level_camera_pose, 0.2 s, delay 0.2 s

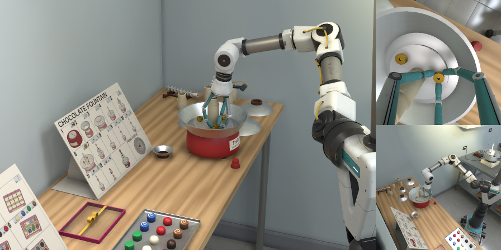R 113 953 2083, -9 99 13, -42 7 -90, 24, tips 0 -17 198, 17 8 199, -17 10 199. Base. Camera 1078, 0 42 91, 100 0 0
R528738771491599513458507410024t500500500i500500500m500500500 B500500500

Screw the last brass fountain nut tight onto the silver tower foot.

R528738771495599515432507427003t500511497i483492494m517490494
